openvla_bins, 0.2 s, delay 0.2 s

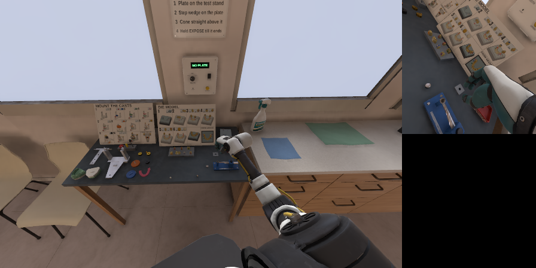R 119 102 836, -6 67 74, -54 -65 54, 17, tips 15 31 125, 24 62 126, 7 64 125, -10 40 66, -22 39 59. Base. Head -26 41. Camera 729, 0 -76 -66

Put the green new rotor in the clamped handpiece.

101 145 108 123 126 122 45 128 128 128 128 128 128 128 128 128 128 128 128 128 128 128 128 128 128 128 128
